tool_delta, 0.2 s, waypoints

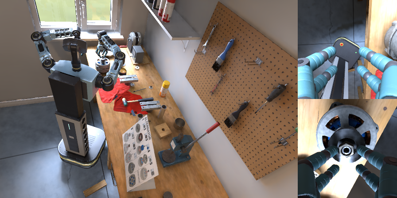R -259 1117 1547, 0 100 -1, -76 -1 -65, 30, tips 19 -23 131, 19 23 131, -19 23 131, -19 -22 131. L -456 1081 1471, -1 100 2, 96 0 29, 36, tips 19 26 131, 19 -26 131, -19 -26 131, -19 25 131. Base. Camera 1281, 14 72 68, 98 -19 0

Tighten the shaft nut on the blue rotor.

R504511501501500422499t500501500i500500500m500499499r500500500 L500500500500500500499i500500500m500500500r500499499 B500500500
